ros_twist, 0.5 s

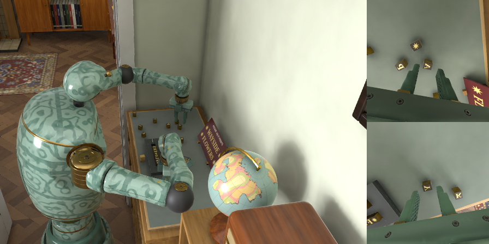R 398 -148 903, 0 0 -100, -31 -95 0, 35. L 591 260 909, 0 -1 -100, 76 -65 0, 35. Base. Camera 58 -1117 1941, 30 76 -58, 94 -33 5

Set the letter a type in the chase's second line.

right_twist: {linear: {x: 0.000, y: 0.000, z: 0.000}, angular: {x: 0.00, y: 0.00, z: 0.00}}
right_gripper: {position: 0.035}
left_twist: {linear: {x: 0.003, y: 0.006, z: -0.030}, angular: {x: 0.00, y: 0.01, z: 0.00}}
left_gripper: {position: 0.035}
cmd_vel: {linear: {x: 0.000, y: 0.000}, angular: {z: 0.000}}
